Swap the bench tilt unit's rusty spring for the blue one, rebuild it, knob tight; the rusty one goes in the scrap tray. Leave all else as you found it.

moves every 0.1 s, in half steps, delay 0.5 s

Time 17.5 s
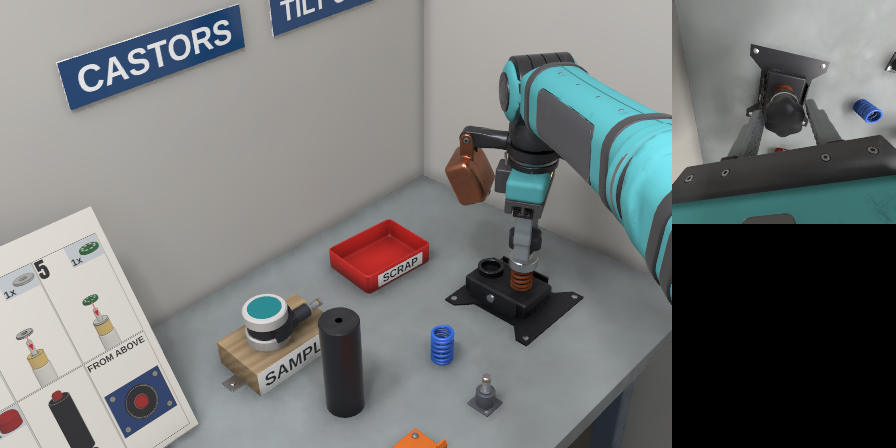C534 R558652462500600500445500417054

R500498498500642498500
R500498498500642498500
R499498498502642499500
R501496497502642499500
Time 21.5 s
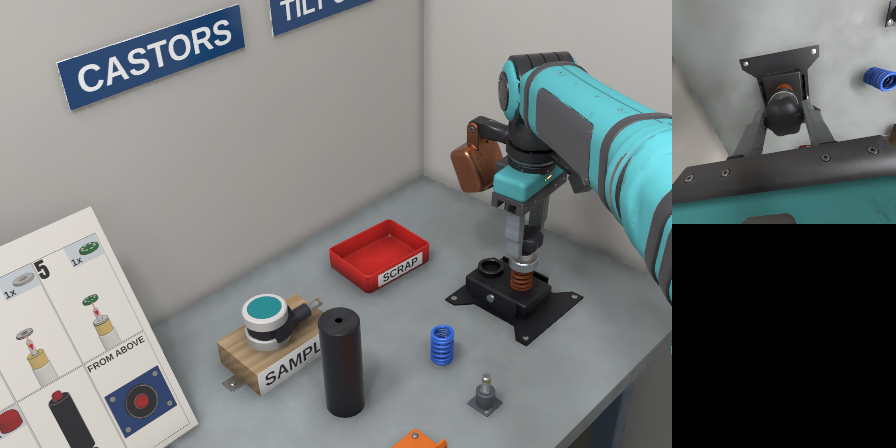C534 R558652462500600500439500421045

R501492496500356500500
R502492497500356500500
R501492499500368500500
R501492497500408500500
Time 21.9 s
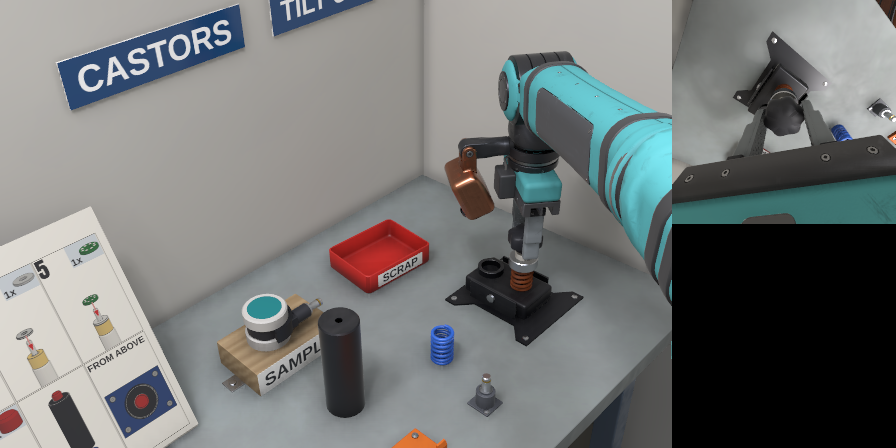C534 R558652462500600500516500401045

R501492497500452500500
hold
hold
hold
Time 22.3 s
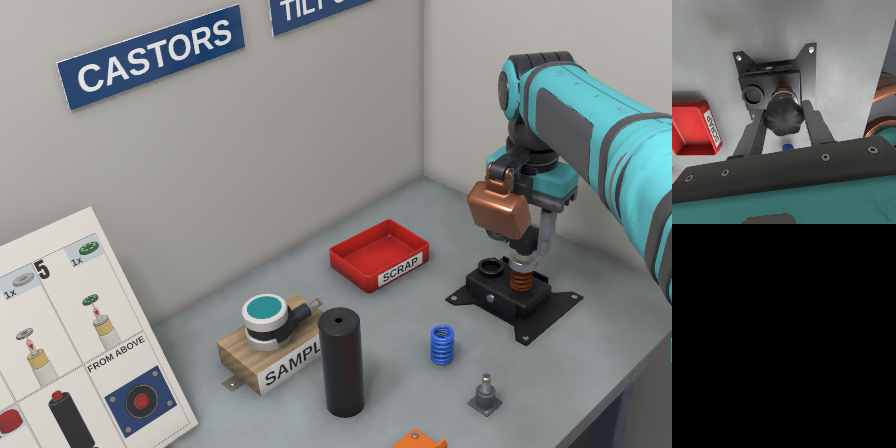C534 R558652462500600500583500445045

R500496498
hold
hold
hold
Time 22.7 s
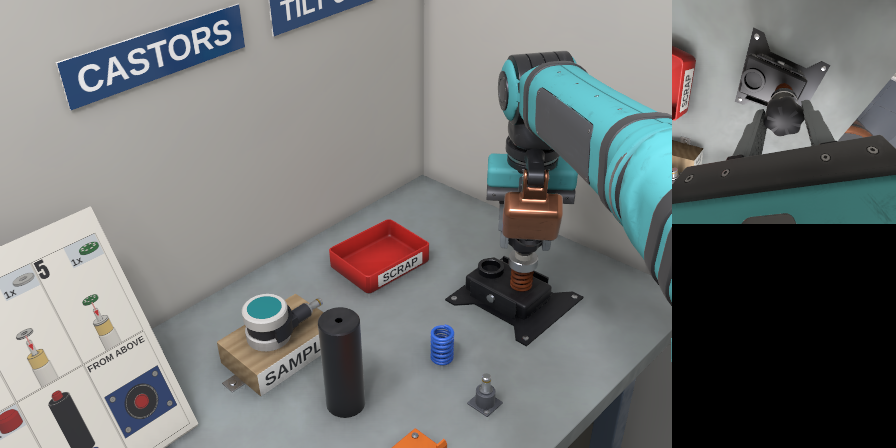C534 R558652462500600500598500482045

R502496498500546500510
R502494498500590500509
R502494498500630500500
R501496497500640500500
R501498497500642500500
R500498497500642500500
R499498497502642501500
R499498497502642501500
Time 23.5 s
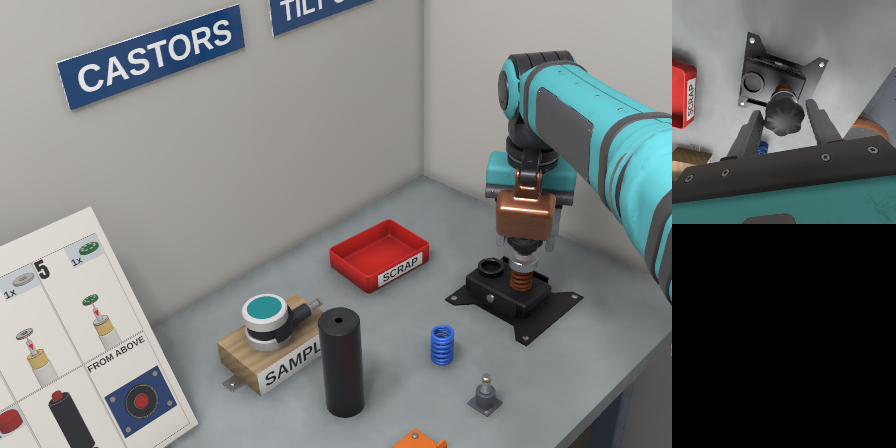C534 R558652462500600500593500464054

R501498496502642500500
R500498496500642500500
R502496498500642500500
R501496497500642500500
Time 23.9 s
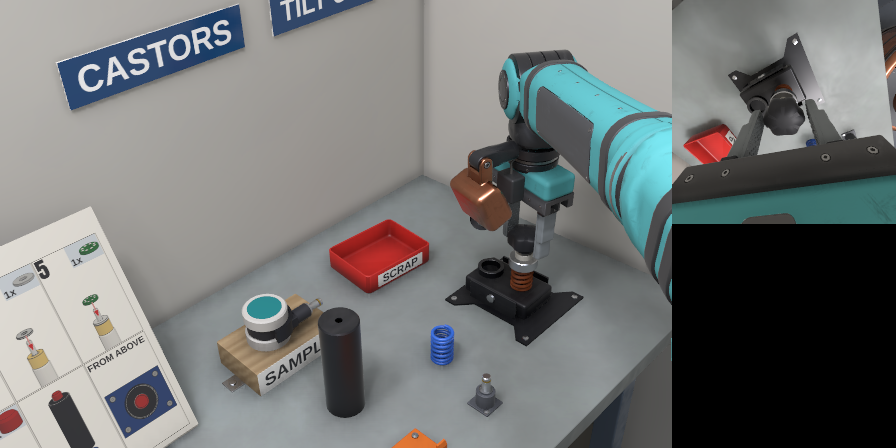C534 R558652462500600499538499408054

R500496497500642500500
R500498497500642500500
R499498497501642498500
R501498498501642498500
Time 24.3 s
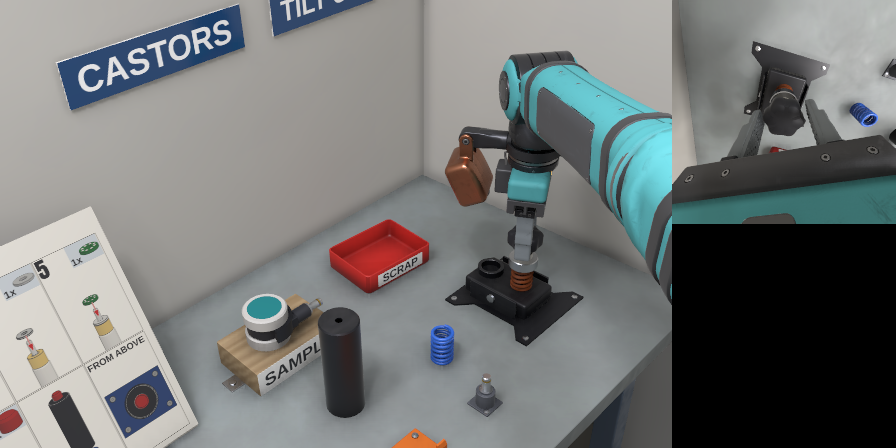C534 R558652462500600500450500413054

R500496498500642498500
R500496498500642500500
R499496498500642500500
R501496497500642500500
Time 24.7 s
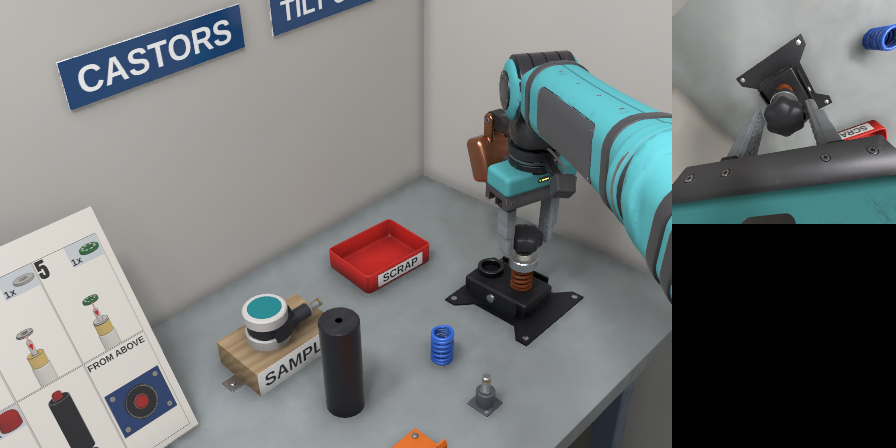C534 R558652462500600500403499477054

R500496497500642500500
R500496497500642500500
R499498497500642500500
R501498498500642500500
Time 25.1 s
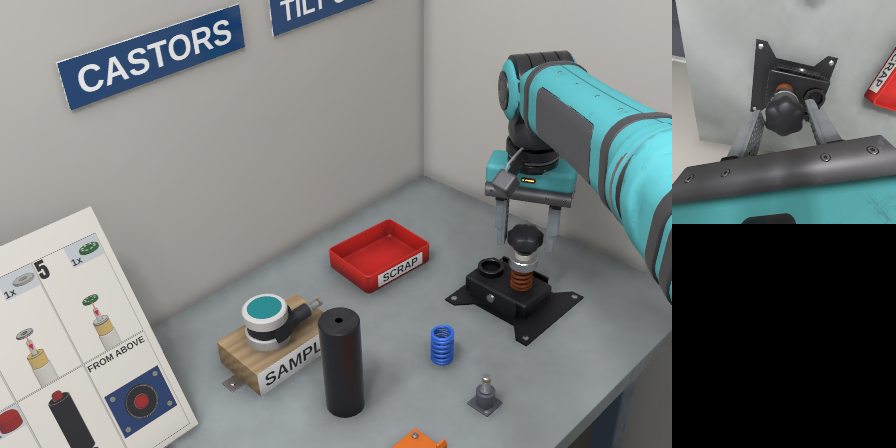C534 R558652462500600500417500555054

R500498498500642500500
R502496498500642500500
R501496497500642500500
R501496497500642500500
